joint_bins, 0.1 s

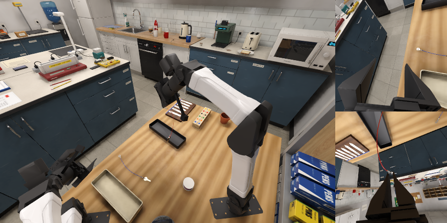R joints 34 16 62 61 88 -1, 425 -45 252, 51 39 -76, -59 81 1, 10. L joints -39 -64 164 34 54 108, 283 307 120, 83 -9 -55, -46 -68 -57, 75. Camera -76 -9 654, 75 -8 -66, -10 -99 0

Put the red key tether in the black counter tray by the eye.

123 127 130 129 128 128 27 128 128 128 128 128 128 255
